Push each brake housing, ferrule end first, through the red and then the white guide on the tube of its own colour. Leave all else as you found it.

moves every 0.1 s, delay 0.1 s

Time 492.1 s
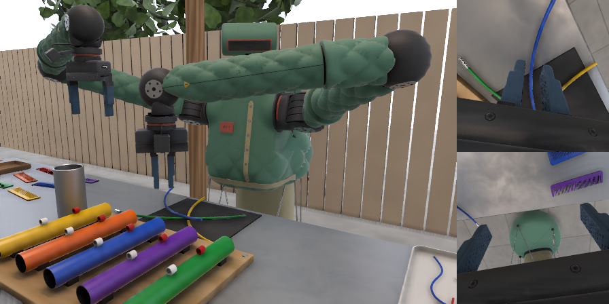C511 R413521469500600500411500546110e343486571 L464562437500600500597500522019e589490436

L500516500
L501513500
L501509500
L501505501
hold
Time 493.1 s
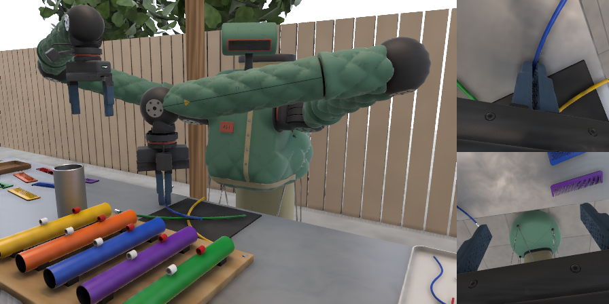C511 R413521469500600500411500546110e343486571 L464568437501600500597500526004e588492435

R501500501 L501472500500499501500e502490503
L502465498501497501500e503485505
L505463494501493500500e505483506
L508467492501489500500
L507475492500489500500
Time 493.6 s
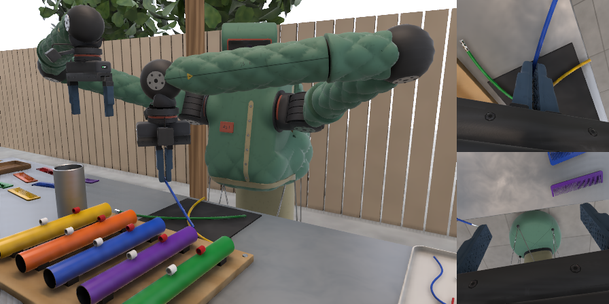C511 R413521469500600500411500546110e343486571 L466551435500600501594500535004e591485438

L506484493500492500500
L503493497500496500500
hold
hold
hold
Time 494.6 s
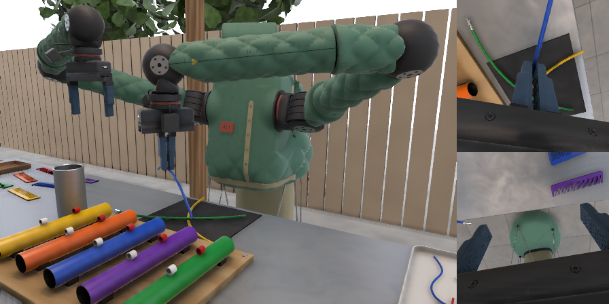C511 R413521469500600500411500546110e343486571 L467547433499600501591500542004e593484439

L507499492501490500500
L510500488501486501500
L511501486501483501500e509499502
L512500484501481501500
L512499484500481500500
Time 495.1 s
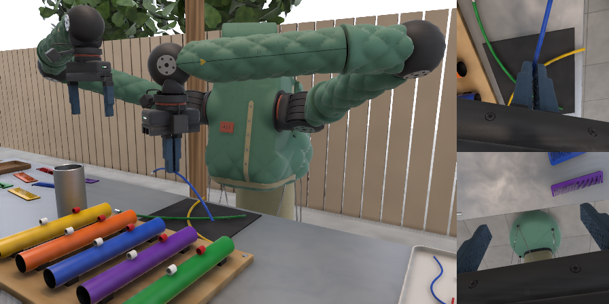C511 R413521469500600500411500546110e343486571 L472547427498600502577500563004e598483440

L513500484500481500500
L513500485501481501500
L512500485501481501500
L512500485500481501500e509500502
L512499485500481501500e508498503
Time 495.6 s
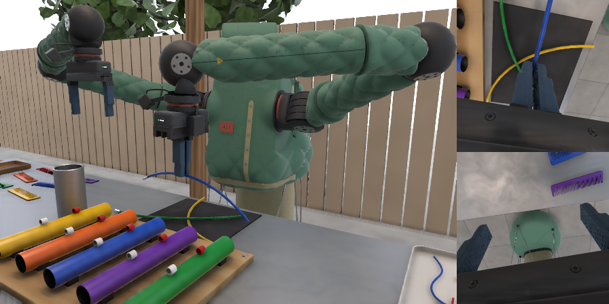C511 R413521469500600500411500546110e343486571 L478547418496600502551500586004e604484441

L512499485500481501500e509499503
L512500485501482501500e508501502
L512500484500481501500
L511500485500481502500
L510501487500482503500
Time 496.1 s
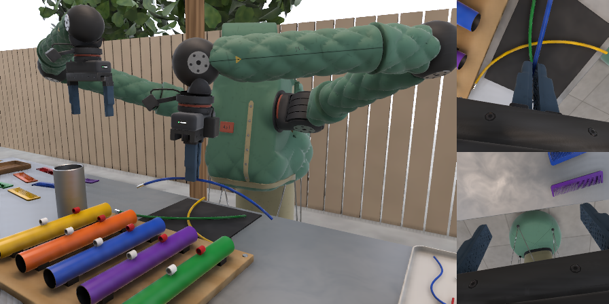C511 R413521469500600500411500546110e343486571 L484547410493600501519500598004e609484443

L508503489501482505500
L505505492500483507500e512506502
L501508495500483508500e512506502
L500509498499483508500e512506502
L499510499499482506500e506506500
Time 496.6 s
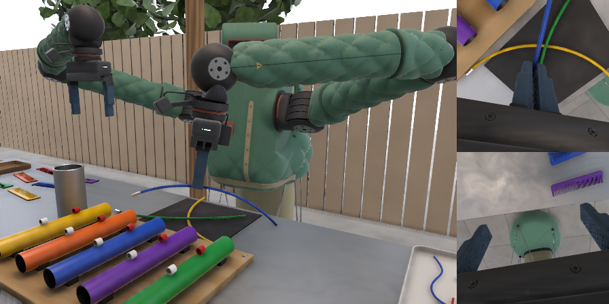C511 R413521469500600500411500546110e343486571 L486550406482598497488500599004e617487445

L498510499499482503500e500503499
L498510498500482500500e494499498
L499511499500482499500e491496498
L499510499501482499500e491496498
L499509499501483499500
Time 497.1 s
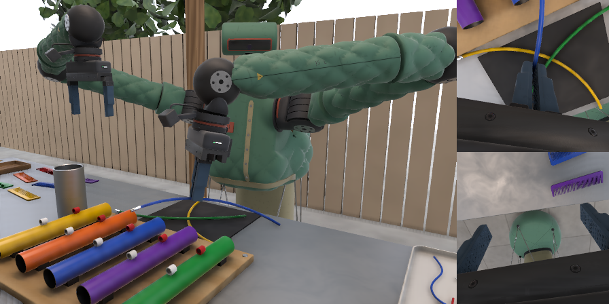C511 R413521469500600500411500546110e343486571 L486556405482598491456500590004e616486444

L499507499500487499500
L499505500500491499500
L500502501500495500500
hold
hold
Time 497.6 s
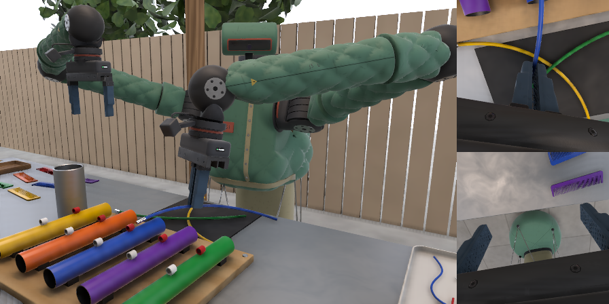C511 R413521469500600500411500546110e343486571 L485558404484598489443500582004e614486444

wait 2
L500500500
L500501499
L499503498500500499500
L498503497
L497501497
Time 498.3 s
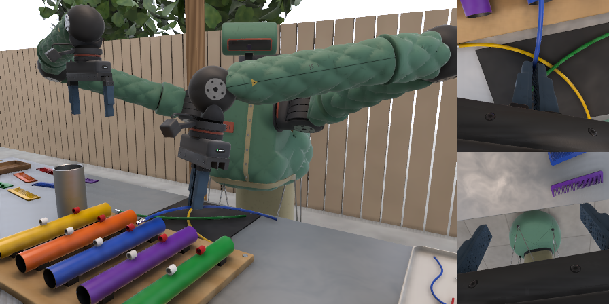C511 R413521469500600500411500546110e343486571 L485559403485598489443500582004e613486443

L498500496
L497500496
L497500496
L497500496
L497499496
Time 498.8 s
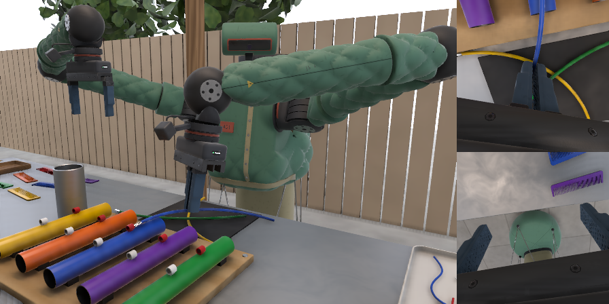C511 R413521469500600500411500546110e343486571 L484559401485598490444500583004e611486443

L500500501
L502500504500500500500
hold
hold
hold
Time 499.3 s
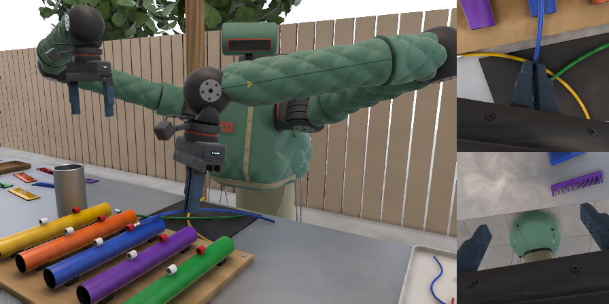C511 R413521469500600500411500546110e343486571 L484559401485598490444500583004e611487443

hold
hold
L500500501
L499501499
L498500497501500500500
L497500496
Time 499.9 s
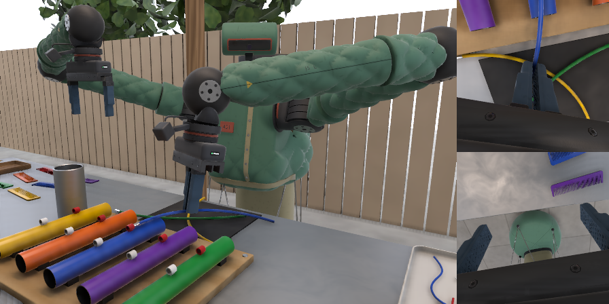C511 R413521469500600500411500546110e343486571 L483559400485598490444500583004e610487442

L497499496501500499500
L497499497501500498500
L498499497502500497500
L498499497502500497500
L497499497502500496500
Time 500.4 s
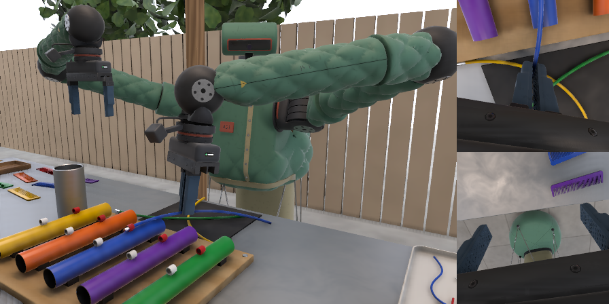C511 R413521469500600500411500546110e343486571 L482559398489599493444499583004e606487441

L497499497502500496500
L498499497502500496500
L498499497502500497500
L497499497502500497500
L498499497502501497500
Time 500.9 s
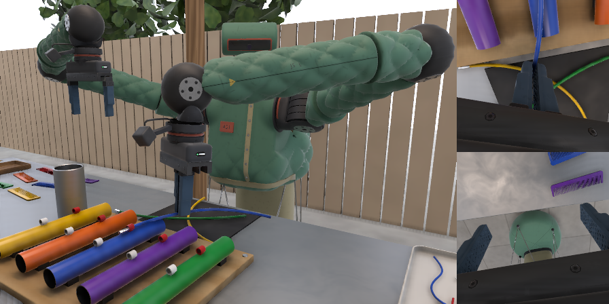C511 R413521469500600500411500546110e343486571 L480558396495600497444499583004e600486440

L498499497502501496500
L498499497502500496500
L496500497
L497500496501499498500e488497499
L497499497e489498499
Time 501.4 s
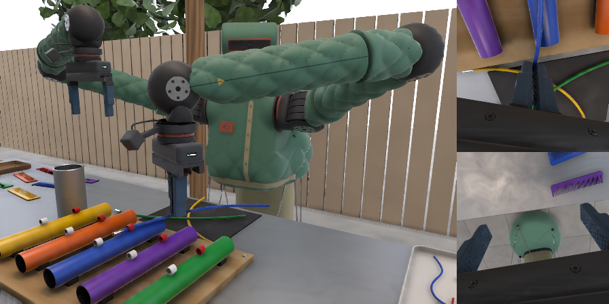C511 R413521469500600500411500546110e343486571 L479558393500600501444500583004e595485439

L496498497500499500500
L496500497500499500500
L496500497500498500500
hold
hold
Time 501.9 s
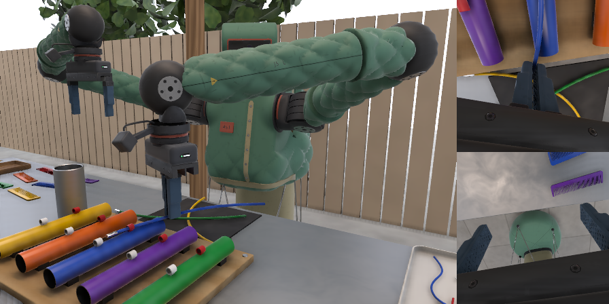C511 R413521469500600500411500546110e343486571 L477558392501600501442500581004e592485439

hold
hold
hold
hold
L499500500
L498499499
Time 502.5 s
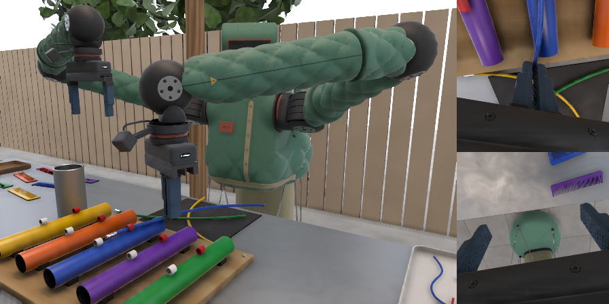C511 R413521469500600500411500546110e343486571 L477558392501600501442500581004e592485438

L497499498500499500500
L497499497
L496500497500499500500
L496500497500499500500
L496500497500498500500
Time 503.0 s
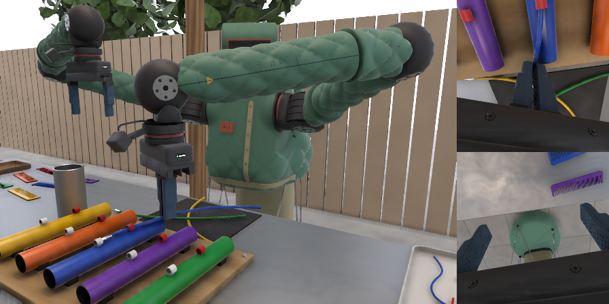C511 R413521469500600500411500546110e343486571 L475557390501600501440499580004e590485438

L496500497500498500500
L496500497499498500500
L496500497499497500500
L496500497
L496500497500497501500
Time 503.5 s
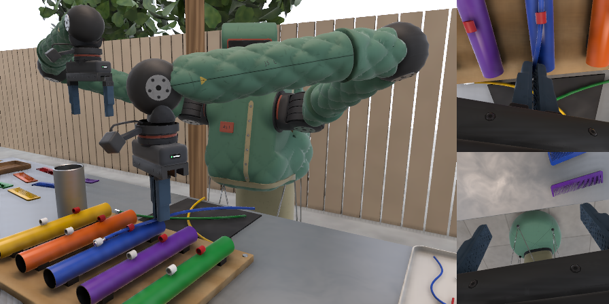C511 R413521469500600500411500546110e343486571 L472557388501600500437500578004e587485437

L496500497500497501500
L496500497499497501500e491499499
L495500497499497500500
L495500497499497500500
L496500497500497500500
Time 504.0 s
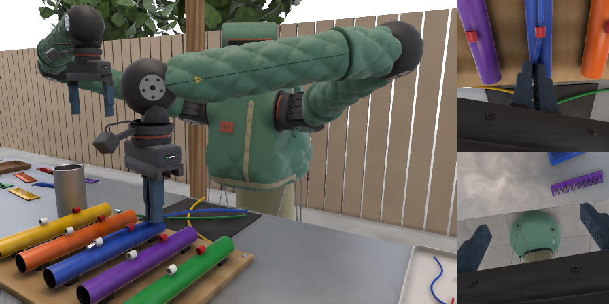C511 R413521469500600500411500546110e343486571 L470557386500600500433500574004e584485437

L496500496500497501500
L496500497499497501500
L496500497499497500500
L496500497499497500500
L496500497500497501500
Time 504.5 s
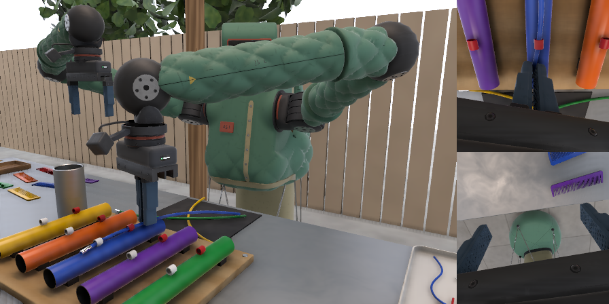C511 R413521469500600500411500546110e343486571 L468557383499600499429500570004e582485437

L496500497500497501500
L496500497499498500500
L497500498499499500500
hold
hold
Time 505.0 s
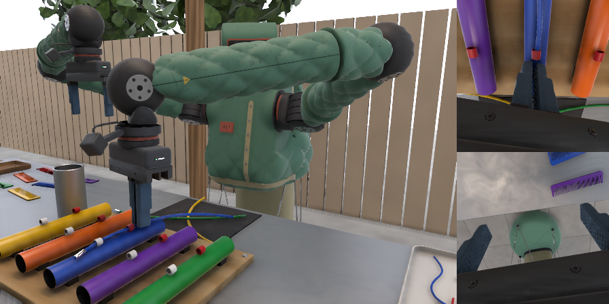C511 R413521469500600500411500546110e343486571 L466557382498600498427500568004e580485437

hold
L501500501500500500538
hold
hold
hold
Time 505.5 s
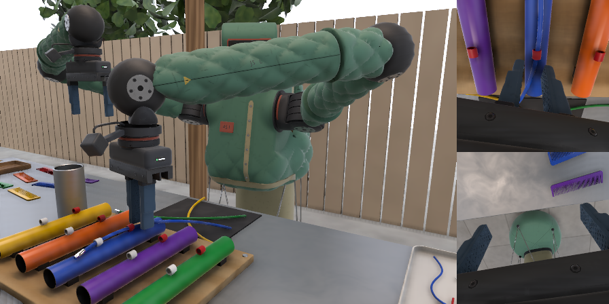C511 R413521469500600500411500546110e343486571 L466558382498600498427500568042e580485437

L500499501
L500491503500501500500
L501481505500504500500e498493502
L501480510500510500500e501492503
L502486515500515500500e503497501
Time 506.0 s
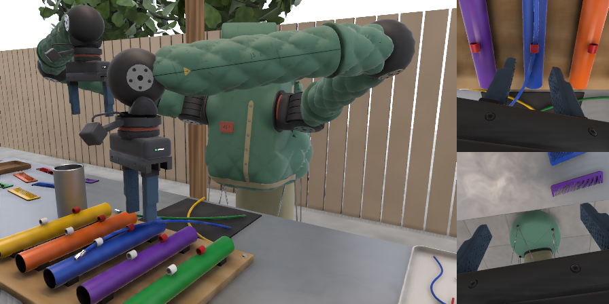C511 R413521469500600500411500546110e343486571 L466552384498600498432500573042e581483438

L501494517500518500500e503501500
L501497518500519500500e502502499
L501499519500519499500e502503499
L502500519500519499500e503503499
L502501518501519500500e503504499
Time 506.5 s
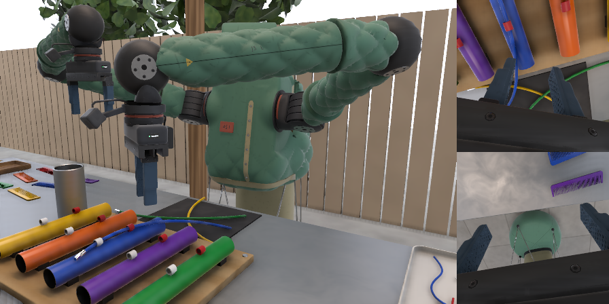C511 R413521469500600500411500546110e343486571 L466550393498600499459500591042e584482438

L502500518501519500500
L502500518500519499500
L501500519500519499500
L501500518500519500500
L501501518500519500500e502503499
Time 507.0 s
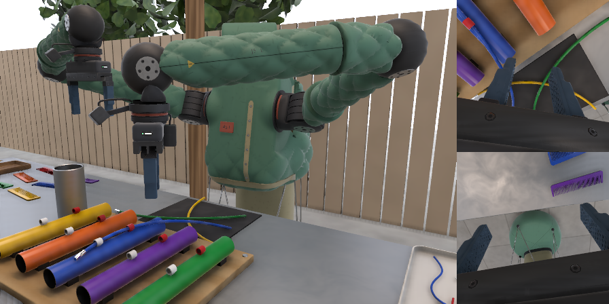C511 R413521469500600500411500546110e343486571 L467550402499600500493500600042e588484438

L501502518500519500500e501500500
L501504519500519499500
L502506517500517499500
L501507515500515500500
L501505512500512500500
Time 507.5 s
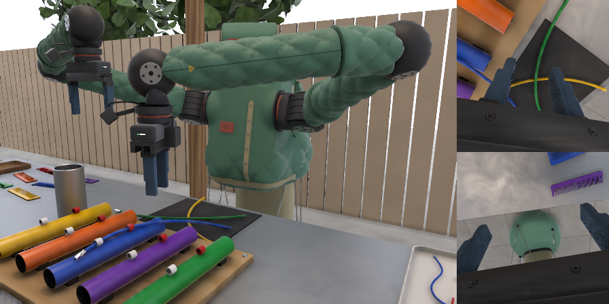C511 R413521469500600500411500546110e343486571 L467552410500600500524500597042e590485438

L501504509500509500500
L501503505500505500500
hold
L500500501
hold
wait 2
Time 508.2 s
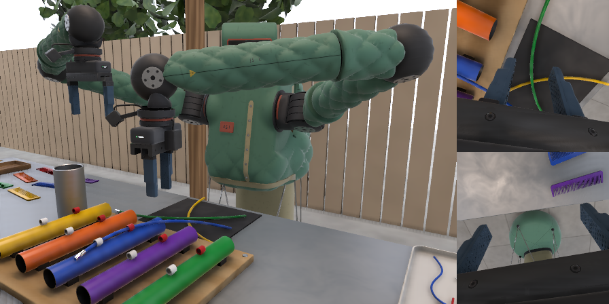C511 R413521469500600500411500546110e343486571 L467554412500600500533500595042e590486438

L501508501500498500477
L500516501500496500500
L500522501500494500500e495507497
L500522501500494500500e495507497
L501520501500495500500e495507497
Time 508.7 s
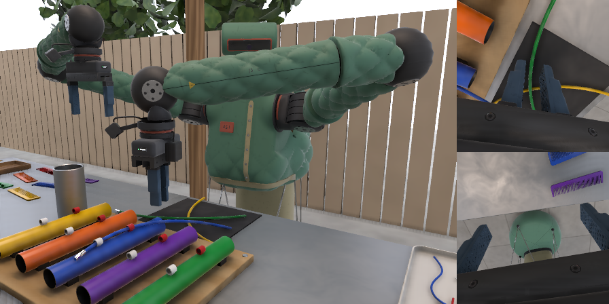C511 R413521469500600500411500546110e343486571 L467561412500600500526500597019e589488437

L501517501
L501513501500499500500
L500509500
L500504500
hold
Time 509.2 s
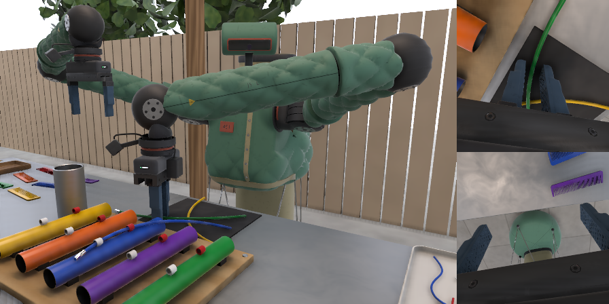C511 R413521469500600500411500546110e343486571 L467567412500600500523500597019e589491436

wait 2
L501500501500500500481
L501499501
L501492501
L501484500
L502474500500499500500e499490503
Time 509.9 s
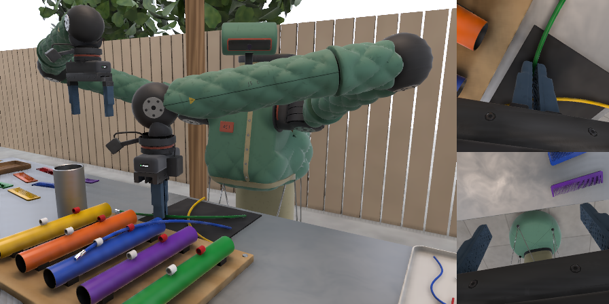C511 R413521469500600500411500546110e343486571 L467564412500600500523500597004e589490436

L505467498e503486505
L512464495500499501500e511487506
L520468491500498501500
L521477491500498501500
L516485493500498501500
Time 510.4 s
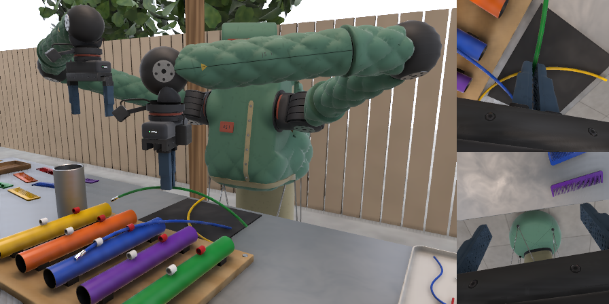C511 R413521469500600500411500546110e343486571 L474548409498600500520500598004e597484440

L509494496
hold
L500500501
hold
hold
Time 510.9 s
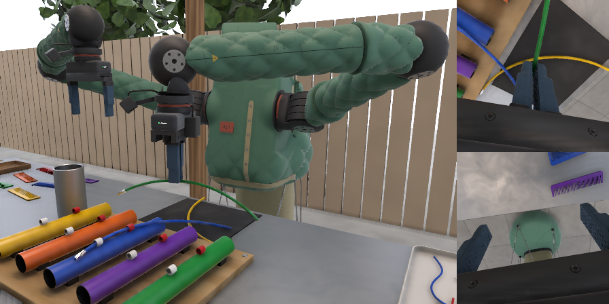C511 R413521469500600500411500546110e343486571 L476547408498600500519500598004e598484440

hold
hold
hold
hold
hold
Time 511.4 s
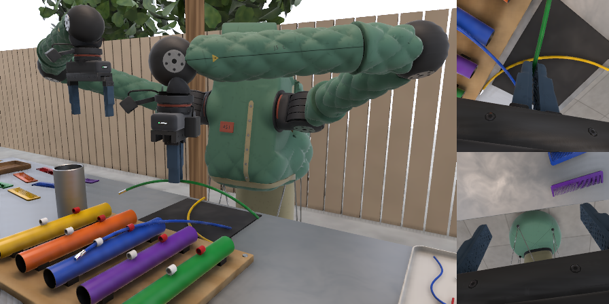C511 R413521469500600500411500546110e343486571 L476547408498600500519500598004e599484440

L511500495500499500500
L524500489500497501500e518504503
L537500482500496502500e530507505
L545500478500495502500e535509507
L549500476501495502500e537511508
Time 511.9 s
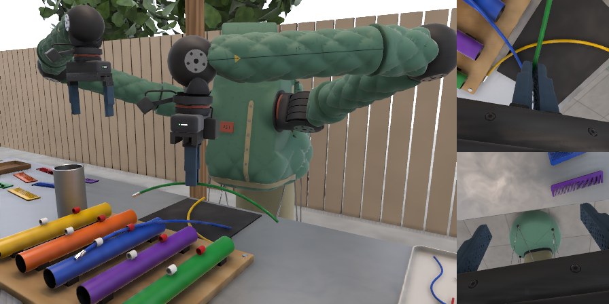C511 R413521469500600500411500546110e343486571 L489547401496600500514500599004e610486442

L549500476501495502500e536512509
L548500476500494502500e534513509
L546501477500493503500e533513510
L535503481500490506500e529514509
L523506487500487508500e524513508
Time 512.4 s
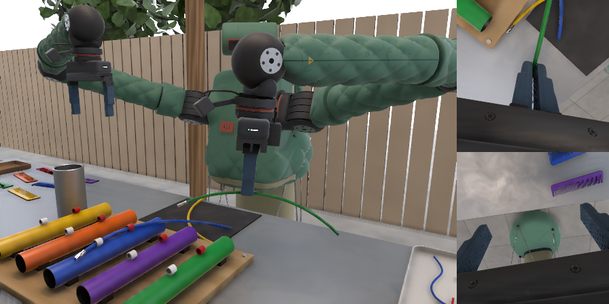C511 R414521469500600500411500546110e343486571 L512547389490599501502500600004e629493448

L511509493499484508500
L502509497499484507500
L498509498499483505500
L498510498499482502500
L499510499500481500500e496499498
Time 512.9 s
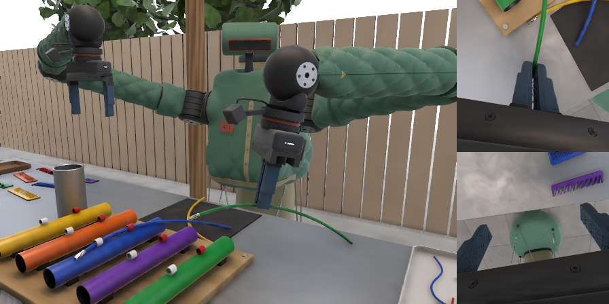C511 R414521469500600500411500546110e343486571 L515552386480598494472500596004e636497451

L499510499500481499500e494496498
L498509499500482499500e493497497
L498509499500484499500e492498496
L499507500500488499500
L499504500500492500500
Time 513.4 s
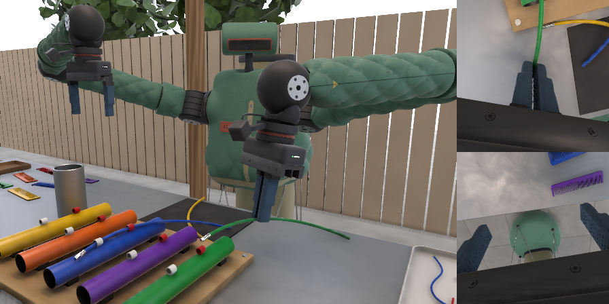C511 R414521469500600500411500546110e343486571 L514557385485598490445500584004e634495450

L500502501500496500500
hold
L500500501
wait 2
L499501500
L499502499
